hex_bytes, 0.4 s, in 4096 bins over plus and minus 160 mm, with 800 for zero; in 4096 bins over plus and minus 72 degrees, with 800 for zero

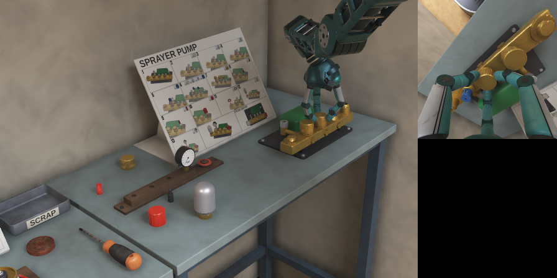R 289 624 1425, 0 100 0, -88 0 47, 31, tips 0 -25 152, 20 11 152, -21 12 152. Base. Camera 707, -1 44 90, 100 3 0

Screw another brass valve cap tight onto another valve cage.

80480380080280274BDEE80070686F9348B48BE6D38AD8AC800800800
